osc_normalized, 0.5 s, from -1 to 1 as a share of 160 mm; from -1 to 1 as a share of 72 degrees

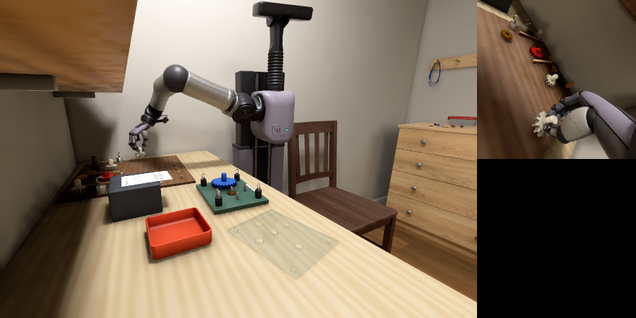R -91 -577 846, 0 0 -100, 42 -91 0, 9, tips 13 28 104, 20 49 105, 6 50 105, -8 35 47. Base. Camera 945 -478 1043, -92 32 -25, 33 95 0

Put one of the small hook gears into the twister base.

[0.450, 0.288, 0.052, 0.005, 0.004, 0.268, 1.00, 0.000, 0.000, 0.000, 0.000, 0.000, 0.000, 0.000, 0.000, 0.000, 0.000, 0.000, 0.000, 0.000, 0.000, 0.000]
